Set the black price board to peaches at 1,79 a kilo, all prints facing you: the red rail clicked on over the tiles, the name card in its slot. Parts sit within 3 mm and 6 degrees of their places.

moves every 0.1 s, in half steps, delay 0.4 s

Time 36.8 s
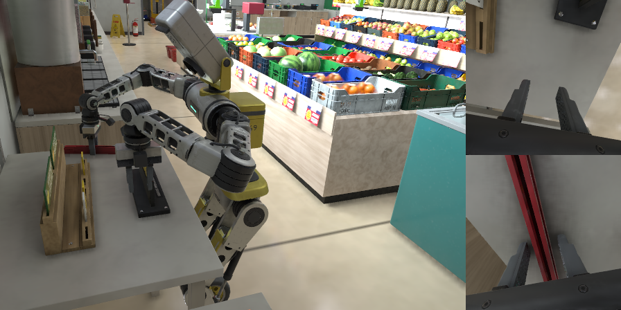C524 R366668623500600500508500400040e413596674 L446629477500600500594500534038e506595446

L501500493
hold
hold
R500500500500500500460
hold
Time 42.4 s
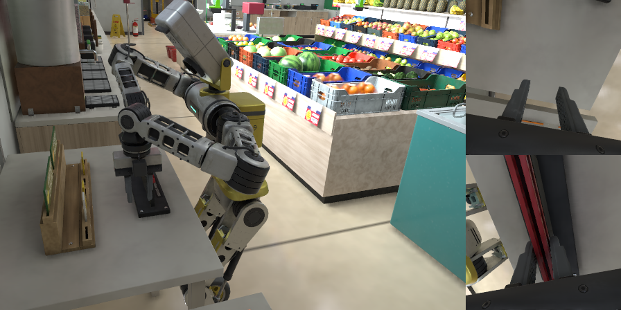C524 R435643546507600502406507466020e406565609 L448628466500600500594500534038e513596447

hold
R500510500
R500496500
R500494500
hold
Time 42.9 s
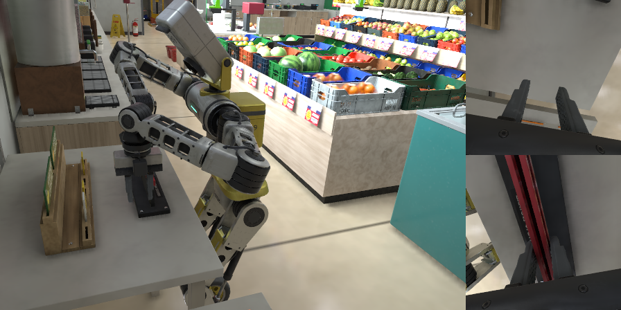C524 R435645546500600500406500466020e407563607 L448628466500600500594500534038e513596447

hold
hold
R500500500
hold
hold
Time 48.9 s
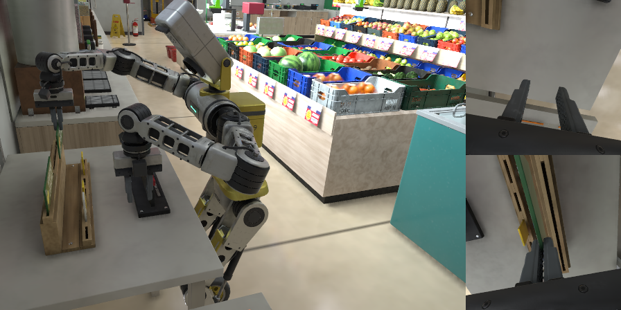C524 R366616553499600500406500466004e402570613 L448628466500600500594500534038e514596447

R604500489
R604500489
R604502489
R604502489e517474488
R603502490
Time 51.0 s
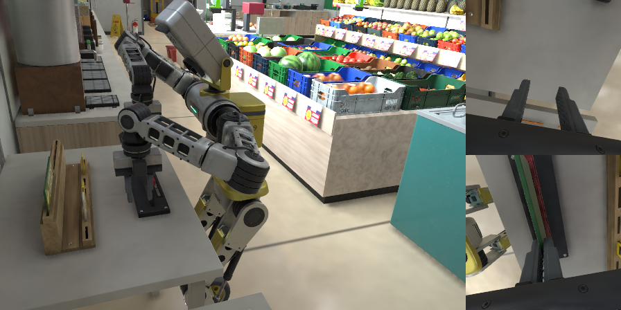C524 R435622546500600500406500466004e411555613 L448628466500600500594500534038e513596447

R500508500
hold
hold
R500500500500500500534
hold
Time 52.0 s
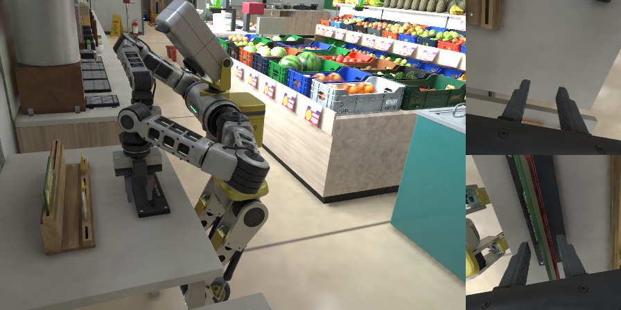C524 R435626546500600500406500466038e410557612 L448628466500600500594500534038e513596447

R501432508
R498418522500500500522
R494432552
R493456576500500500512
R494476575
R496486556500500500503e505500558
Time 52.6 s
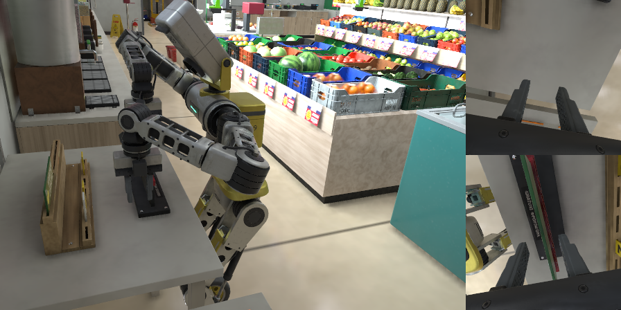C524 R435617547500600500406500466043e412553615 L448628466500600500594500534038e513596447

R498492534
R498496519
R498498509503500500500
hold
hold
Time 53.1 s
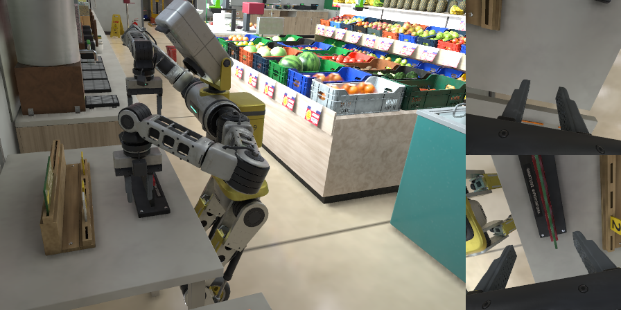C524 R434605563500600499406500466080e413551633 L448628466500600500594500534038e513596447

hold
hold
hold
hold
hold
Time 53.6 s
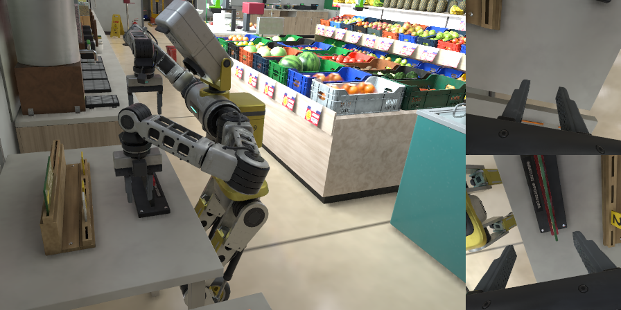C524 R433604566500600500406500466080e414551635 L448628466500600500594500534038e513596447

hold
hold
hold
hold
hold
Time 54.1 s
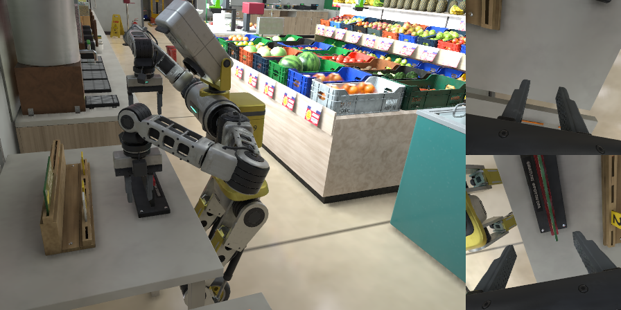C524 R433605566500600500406500466080e414551635 L448628466500600500594500534038e513596447

hold
hold
hold
hold
hold
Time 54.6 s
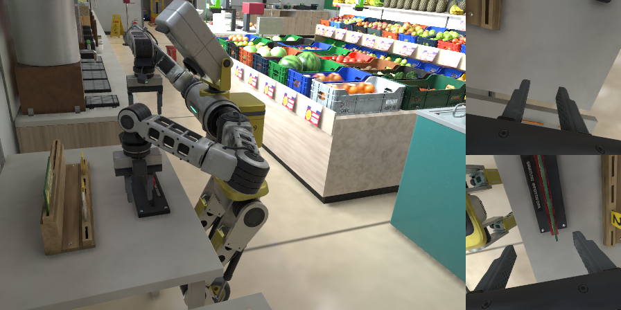C524 R433605566500600500406500466080e414551635 L448628466500600500594500534038e513596447

done
